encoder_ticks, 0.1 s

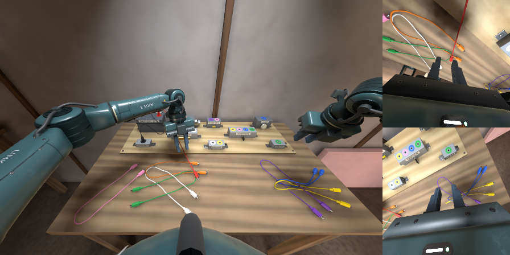R joints 83 82 -71 121 -105 86 -127, 436 -384 214, 41 -11 -91, -26 -97 0, 26. L joints 86 15 -90 69 -76 93 -106, 486 36 115, -29 -12 -95, 35 -94 1, 26. Torso joints 392. Base. Head 0 38. Camera 116 0 512, 79 0 -62, 0 -100 0
2990,2983,1240,3428,857,3022,609,26,3024,2219,1028,2831,1187,3101,847,26,392,0,0,2048,2047,2481

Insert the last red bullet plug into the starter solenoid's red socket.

2990,2983,1240,3428,857,3022,609,26,2975,2193,1039,2833,1229,3086,898,26,392,0,0,2048,2047,2481
